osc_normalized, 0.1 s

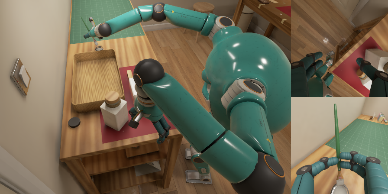R 836 -369 930, 64 -61 -46, -63 -76 13, 2, tips 0 -11 130, 12 8 130, -12 8 131. L 390 353 1016, 0 0 -100, 87 -49 0, 85, tips 0 52 145, 12 -50 146, -12 -51 147. Base. Camera 359 691 1542, 8 -67 -74, -99 -12 0

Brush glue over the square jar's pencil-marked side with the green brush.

[-0.027, 0.041, 0.058, 0.007, 0.009, -0.014, 0.99, 0.000, 0.000, 0.000, 0.000, 0.000, 0.000, 0.000, 0.000, 0.000, 0.000, 0.000, 0.000, 0.000, 0.000, 0.000, -0.35, 0.000, 0.000, 0.000, 0.000, 0.000, 0.000, 0.000, 0.000, 0.000, 0.000, 0.000, 0.000]
